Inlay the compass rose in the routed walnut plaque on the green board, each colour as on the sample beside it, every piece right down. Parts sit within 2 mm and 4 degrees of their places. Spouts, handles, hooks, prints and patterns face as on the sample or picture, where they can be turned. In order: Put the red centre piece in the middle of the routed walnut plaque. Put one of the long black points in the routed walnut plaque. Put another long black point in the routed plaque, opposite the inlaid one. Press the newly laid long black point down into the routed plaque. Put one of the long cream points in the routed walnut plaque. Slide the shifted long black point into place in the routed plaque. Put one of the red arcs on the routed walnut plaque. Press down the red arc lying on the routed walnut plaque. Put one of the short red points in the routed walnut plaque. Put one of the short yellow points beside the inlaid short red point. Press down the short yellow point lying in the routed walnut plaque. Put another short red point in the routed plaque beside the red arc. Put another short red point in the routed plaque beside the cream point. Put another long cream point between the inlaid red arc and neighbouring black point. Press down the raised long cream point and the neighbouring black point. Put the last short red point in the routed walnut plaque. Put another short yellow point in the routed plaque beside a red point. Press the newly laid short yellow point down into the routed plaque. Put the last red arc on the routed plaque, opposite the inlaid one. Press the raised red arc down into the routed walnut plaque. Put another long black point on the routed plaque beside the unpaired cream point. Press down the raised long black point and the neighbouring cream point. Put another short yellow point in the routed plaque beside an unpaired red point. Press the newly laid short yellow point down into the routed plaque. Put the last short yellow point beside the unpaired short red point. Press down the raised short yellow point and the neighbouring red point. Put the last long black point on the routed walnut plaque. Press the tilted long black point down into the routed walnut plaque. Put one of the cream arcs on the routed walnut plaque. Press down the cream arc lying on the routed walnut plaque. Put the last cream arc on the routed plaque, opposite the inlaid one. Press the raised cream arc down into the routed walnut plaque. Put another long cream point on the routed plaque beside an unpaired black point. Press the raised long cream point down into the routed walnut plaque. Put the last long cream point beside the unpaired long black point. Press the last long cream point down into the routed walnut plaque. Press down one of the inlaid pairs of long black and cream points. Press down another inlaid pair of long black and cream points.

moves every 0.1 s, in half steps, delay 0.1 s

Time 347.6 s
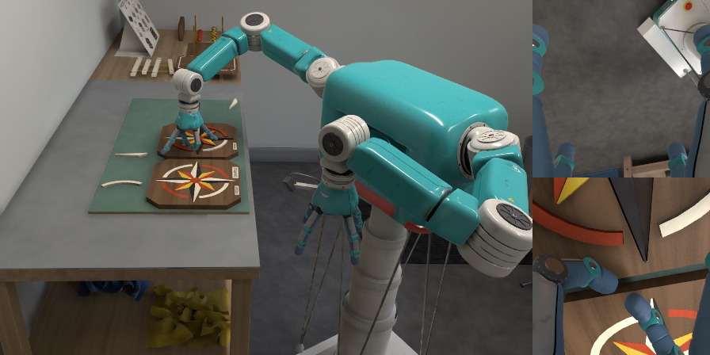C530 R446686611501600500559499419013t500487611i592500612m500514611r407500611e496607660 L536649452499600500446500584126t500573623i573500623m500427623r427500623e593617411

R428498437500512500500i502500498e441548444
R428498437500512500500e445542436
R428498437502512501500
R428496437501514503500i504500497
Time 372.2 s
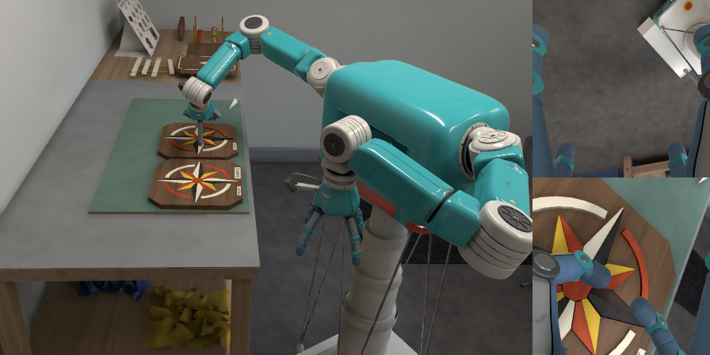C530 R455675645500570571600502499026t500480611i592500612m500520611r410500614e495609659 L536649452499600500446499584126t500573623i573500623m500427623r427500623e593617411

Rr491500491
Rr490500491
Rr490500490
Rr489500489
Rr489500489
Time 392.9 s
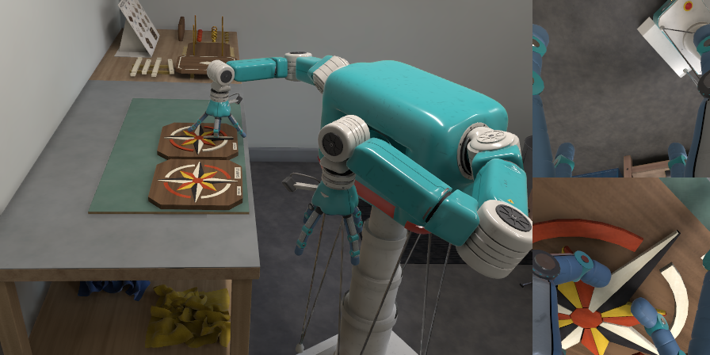C530 R466689645493600500498499400028t500480612i590500614m500521611r408500613e533639680 L536649452499600500446500584126t500573623i573500623m500427623r427500623e593618411

R453470504500500536500i506500495r497500498
R456470503502500537500i503500497
R460470504502500537500i502500498
R467472504502500537500
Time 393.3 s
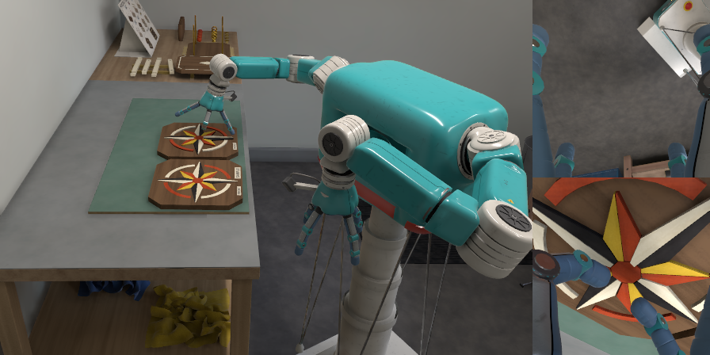C530 R455682646468595500498500400027t500480611i595500609m500520611r404500609e535642680 L536649452499600500446500584126t500573623i573500623m500427623r427500623e593618411

R471474504502500537500r499500499
R479474503502500537500r498500498
R483474503502500537500
R490482502501500534500
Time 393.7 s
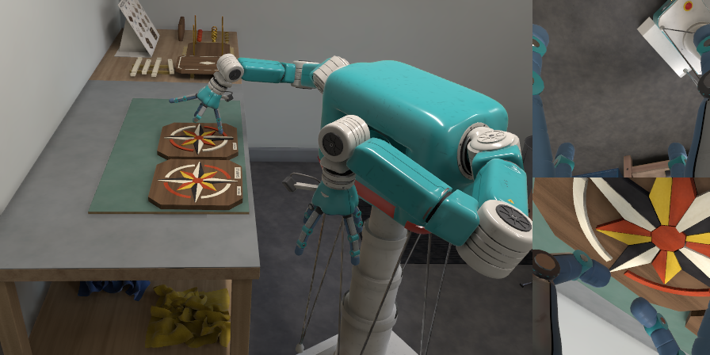C530 R447676647443582501498500400026t500480611i596500609m500520611r405500610e540647680 L536649452499600500446500584126t500573623i573500623m500427623r427500623e593618411

R497490501502500528500
R503500499501500516500
R502506501
R500510500499500502500
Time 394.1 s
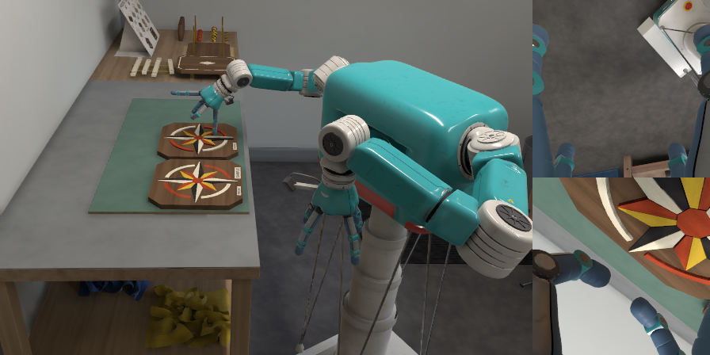C530 R446674647428569502498500400026t500480611i596500609m500520611r405500610e547653678 L536649452499600500446500584126t500573623i573500623m500427623r427500623e593618411

R497514501499500502500
R497518501501500503500
R497524501500500504500
R496524503
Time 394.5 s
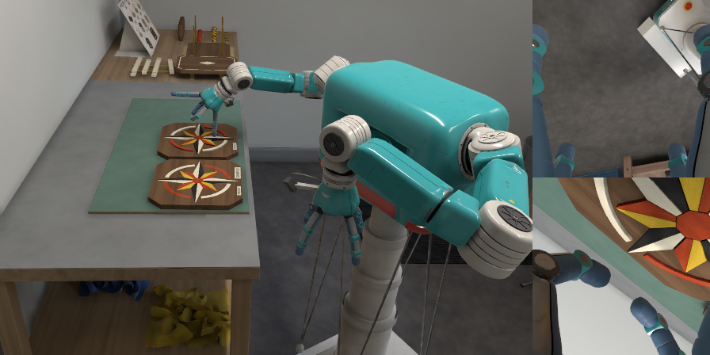C530 R445675647427568502498501400026t500480611i597500608m500520611r405500610e547654678 L536649452499600500446499584126t500573623i573500623m500427623r427500623e593617411

hold
hold
Ri499500501
R498522504
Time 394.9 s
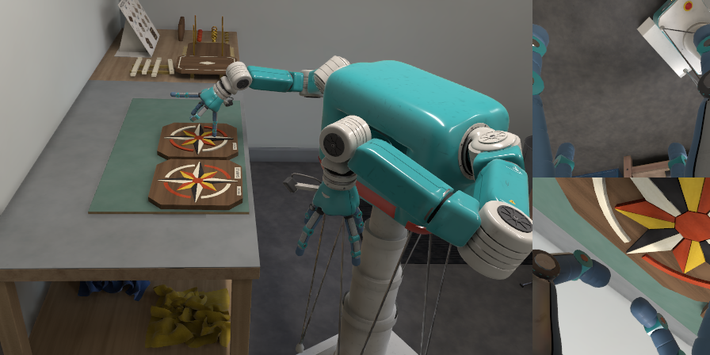C530 R445675647428570502499501400026t500480611i597500608m500520611r405500610e546653678 L536649451499600500446499584126t500573623i573500623m500427623r427500623e593618411

hold
R501510503499502506500
R505500503498502504500
R520492501
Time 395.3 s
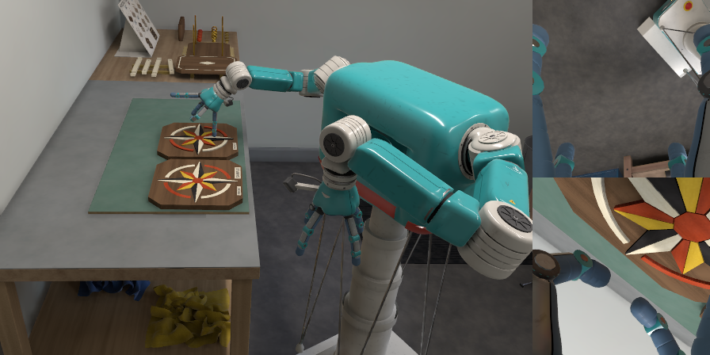C530 R445676647429571502499501400026t500480611i595500610m500520611r405500610e546653678 L536649452499600500446500584126t500573623i573500623m500427623r427500623e593618411

R537490498i501500499
R530496499
R512506499
R498510499
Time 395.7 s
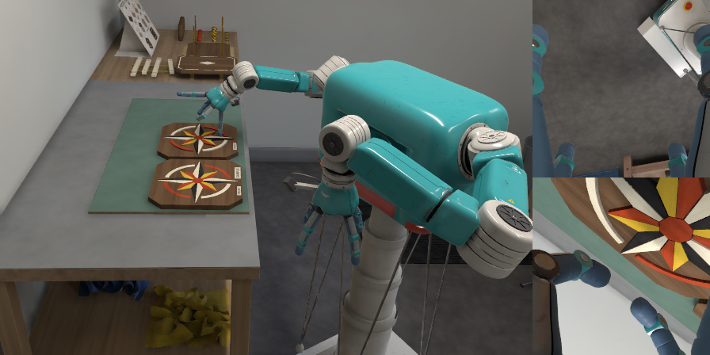C530 R451675647428569502498500400026t500480611i596500609m500520611r405500610e552654678 L536649452499600500446500584126t500573623i573500623m500427623r427500623e593618411

R496512500499500502500
R496520500500500504500
R496526500499500506500
R495528502
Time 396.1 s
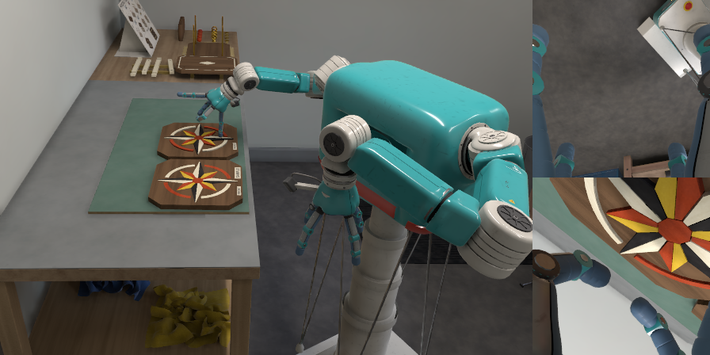C530 R450675646427569502499501400026t500480611i597500608m500520611r405500610e552654678 L536649452499600500446499584126t500573623i573500623m500427623r427500623e593617411

hold
hold
hold
hold
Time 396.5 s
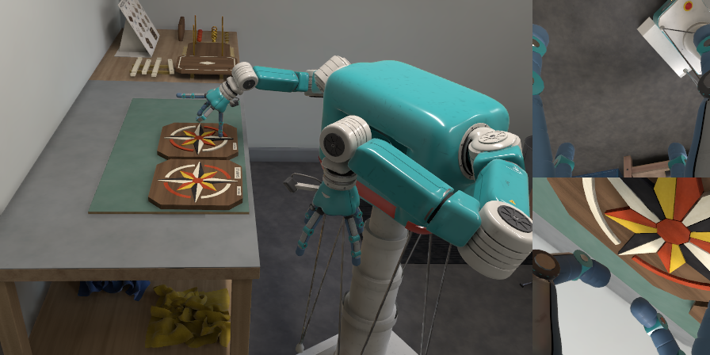C530 R450675646429570501499501400026t500480611i597500608m500520611r405500610e551653679 L536649451499600500446499584126t500573623i573500623m500427623r427500623e593618411

hold
hold
hold
Ri499500501
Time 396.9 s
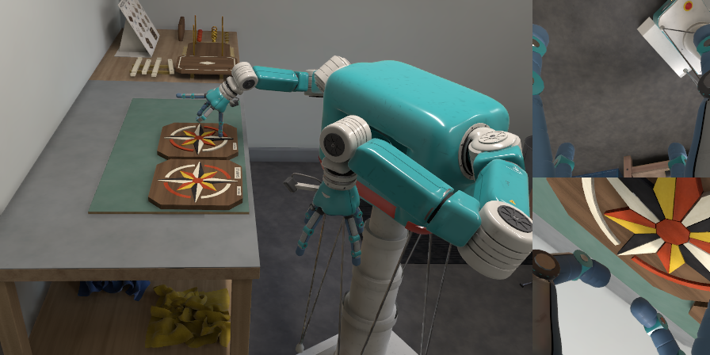C530 R450676646429570501499501400026t500480611i596500608m500520611r405500610e551653679 L536649451499600500446499584126t500573623i573500623m500427623r427500623e593618411

hold
hold
Ri499500500
Ri500500499
